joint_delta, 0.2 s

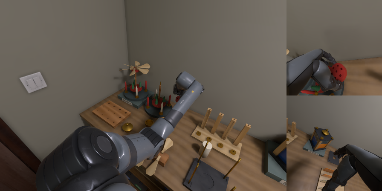R joints 64 93 -49 109 -98 67 -142, 550 -256 1149, 0 0 -100, 100 0 0, 96, tips 17 -13 122, 29 106 123, 6 107 125, -18 107 121. L joints 38 17 16 69 -16 -79 38, 679 469 969, 2 0 -100, -66 -75 -2, 35, tips 17 -10 124, 26 -79 125, 6 -44 65, -13 -41 57. Torso joints 701. Base. Head 54 36. Camera 102 71 1472, 48 65 -59, 81 -59 0

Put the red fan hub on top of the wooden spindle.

Rt500500500 L526511512511456430557485t501492500i499507499m500499499r500500500 B500500500 E500500
